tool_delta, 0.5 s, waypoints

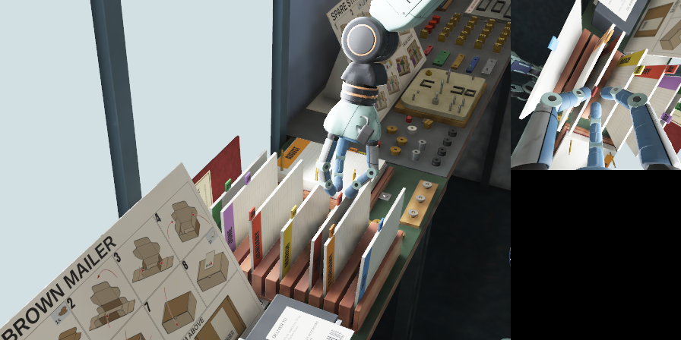R 146 708 998, -16 94 -30, -89 0 46, 19, tips 0 -18 146, 15 9 146, -15 8 146. Base. Camera 894, 0 56 83, 100 0 0

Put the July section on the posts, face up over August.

R495500515500500500501t500500500i500500500m500500500
